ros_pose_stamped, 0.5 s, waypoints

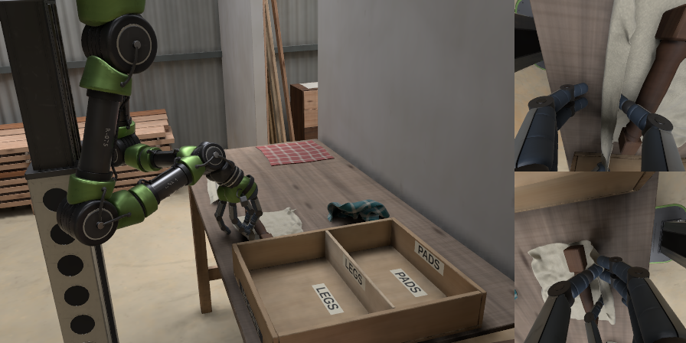R 355 -121 77, 11 -1 -99, -99 4 -11, 0, tips 0 -5 146, 12 4 148, -12 4 148. L 342 -7 25, 0 -13 -99, 100 0 0, 35, tips 0 26 146, 12 -26 147, -12 -25 146. Base. Camera 96 -1283 685, 23 91 -35, 96 -26 -4
right_pose: {position: {x: 0.3552, y: -0.1213, z: 0.0767}, orientation: {x: -0.692, y: 0.719, z: -0.044, w: 0.037}}
right_gripper: {position: 0.0000}
right_thumb: {thumb_x: 0.0000, thumb_y: -0.0051, thumb_z: 0.1461}
right_index: {index_x: 0.0115, index_y: 0.0040, index_z: 0.1476}
right_middle: {middle_x: -0.0115, middle_y: 0.0045, middle_z: 0.1477}
left_pose: {position: {x: 0.3423, y: -0.0070, z: 0.0247}, orientation: {x: 0.706, y: 0.705, z: -0.046, w: 0.048}}
left_gripper: {position: 0.0346}
left_thumb: {thumb_x: 0.0000, thumb_y: 0.0263, thumb_z: 0.1455}
left_index: {index_x: 0.0115, index_y: -0.0257, index_z: 0.1471}
left_middle: {middle_x: -0.0115, middle_y: -0.0251, middle_z: 0.1463}
base: {forward: 0.0000, left: 0.0000, turn_left: 0.000}

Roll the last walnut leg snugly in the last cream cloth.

right_pose: {position: {x: 0.3552, y: -0.1212, z: 0.0768}, orientation: {x: -0.692, y: 0.719, z: -0.044, w: 0.037}}
right_thumb: {thumb_x: 0.0000, thumb_y: 0.0079, thumb_z: 0.1396}
right_index: {index_x: 0.0115, index_y: -0.0073, index_z: 0.1427}
right_middle: {middle_x: -0.0115, middle_y: -0.0066, middle_z: 0.1428}
left_pose: {position: {x: 0.3385, y: -0.0028, z: 0.0242}, orientation: {x: 0.707, y: 0.705, z: -0.048, w: 0.041}}
left_thumb: {thumb_x: 0.0000, thumb_y: 0.0258, thumb_z: 0.1459}
left_index: {index_x: 0.0115, index_y: -0.0256, index_z: 0.1472}
left_middle: {middle_x: -0.0115, middle_y: -0.0255, middle_z: 0.1464}
